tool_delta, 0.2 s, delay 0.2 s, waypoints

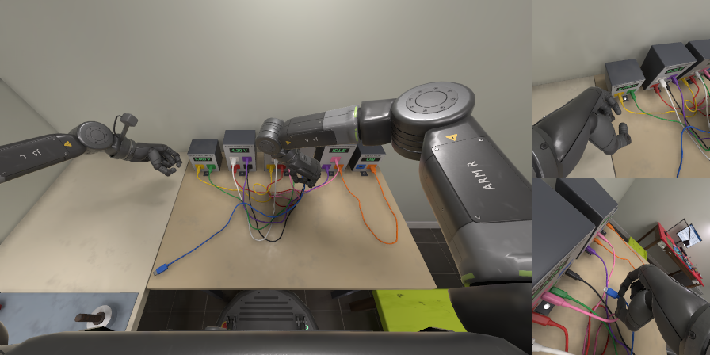R 129 507 370, 5 99 -9, 100 -6 -7, 0, tips 16 38 107, 20 52 109, 7 46 62, -10 43 56, -22 42 51. L -284 472 396, 61 74 -29, -3 -34 -94, 8, tips 18 -30 107, 18 -64 108, 7 -43 74, -10 -40 66, -21 -39 59. Base. Head 0 50. Camera 1384, 0 79 61, 100 0 0

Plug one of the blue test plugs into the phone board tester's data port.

R531498504498505501500t502508495i500492494m500500500r500500500l501500501 L501500500499501500500t500501500i499499500m500500499r500500500l499500499 B500500500
